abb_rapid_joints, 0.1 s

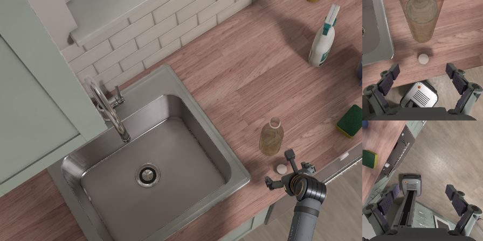R joints 56 0 59 0 -115 0, 641 -217 1206, 0 0 -100, 0 -100 0, 106. L joints -17 -5 111 -23 -70 41, 424 271 967, 39 31 -87, 64 -77 0, 106. Torso joints 943. Camera -28 311 2549, 31 19 -93, 32 -94 -8
T_ROB_R: MoveAbsJ [56.2,0.0,59.2,-0.1,-115.3,0.0], vmax, fine, tool0;
T_ROB_R: g_MoveTo 106.0;
T_ROB_L: MoveAbsJ [-17.5,-4.8,111.5,-23.3,-70.3,40.6], vmax, fine, tool0;
T_ROB_L: g_MoveTo 106.0;
Set_torso [943.0];

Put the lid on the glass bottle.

T_ROB_R: MoveAbsJ [56.2,0.0,59.1,-0.1,-115.3,0.0], vmax, fine, tool0;
T_ROB_L: MoveAbsJ [-16.7,-4.6,110.0,-23.4,-69.9,41.5], vmax, fine, tool0;
T_ROB_L: g_MoveTo 66.0;
